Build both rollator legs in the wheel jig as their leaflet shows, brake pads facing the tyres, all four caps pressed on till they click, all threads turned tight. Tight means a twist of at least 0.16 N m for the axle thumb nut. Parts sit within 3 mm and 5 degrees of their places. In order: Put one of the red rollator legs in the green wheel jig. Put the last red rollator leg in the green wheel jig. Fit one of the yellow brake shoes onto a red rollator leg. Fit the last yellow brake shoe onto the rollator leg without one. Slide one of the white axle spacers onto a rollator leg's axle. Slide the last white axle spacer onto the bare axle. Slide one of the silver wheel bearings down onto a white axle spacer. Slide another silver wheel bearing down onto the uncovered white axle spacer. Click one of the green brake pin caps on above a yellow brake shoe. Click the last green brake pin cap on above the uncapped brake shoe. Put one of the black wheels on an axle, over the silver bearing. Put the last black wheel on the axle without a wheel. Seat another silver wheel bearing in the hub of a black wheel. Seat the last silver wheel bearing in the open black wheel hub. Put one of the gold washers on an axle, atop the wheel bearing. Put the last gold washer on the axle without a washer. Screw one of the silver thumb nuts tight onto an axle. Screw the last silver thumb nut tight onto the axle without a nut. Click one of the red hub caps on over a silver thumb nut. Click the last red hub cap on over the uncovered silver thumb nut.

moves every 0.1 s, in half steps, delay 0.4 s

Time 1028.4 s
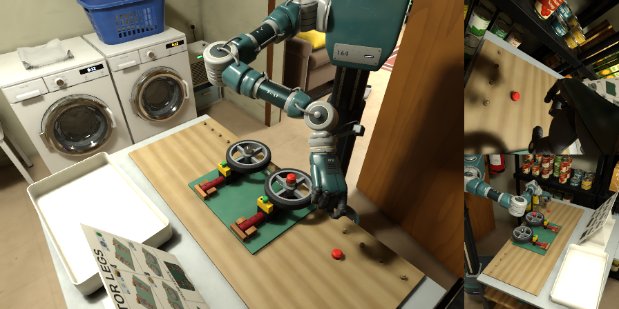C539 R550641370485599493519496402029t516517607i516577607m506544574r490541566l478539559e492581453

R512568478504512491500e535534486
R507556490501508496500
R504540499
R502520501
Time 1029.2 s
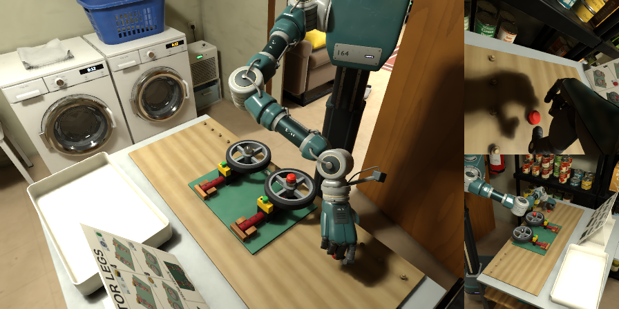C539 R558664356500600501498501400029t516517607i516577607m506544575r490541566l478539559e507595444

R502520499
R502524499
R502522499i500495500
R502516501i500495500
R502508501t500499500
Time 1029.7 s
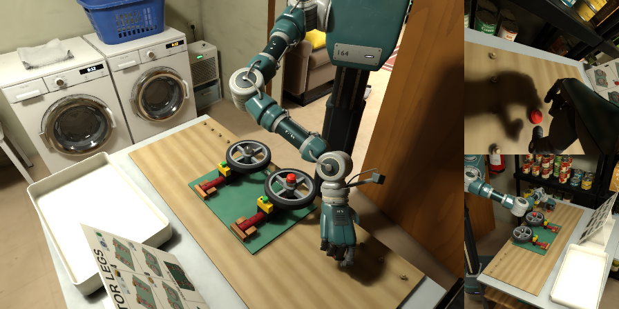C539 R558666356500600500498500400027t516518607i516576607m506544575r490541566l478539559e508596444

Rt499496500i500495500
Ri500495500
hold
Ri500495500
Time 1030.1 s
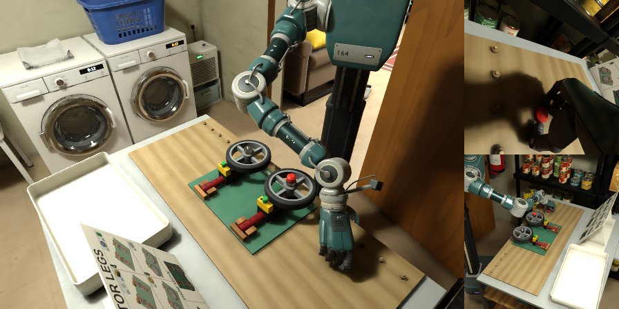C539 R558670356500600501498500400019t517523606i517570607m506544575r490541566l478539559e509598444

Rt500499500i500495500
hold
Ri500495500
Ri500495500
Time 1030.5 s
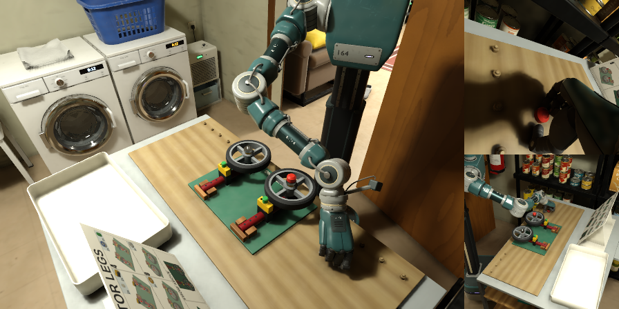C539 R558671356500600500498500400020t516519606i518564608m506544575r490541566l478539559e509599444

hold
Ri501495500
Rt500503500i500497498m500500499
Rt501508499i502494496m500500497r500500497l501500498
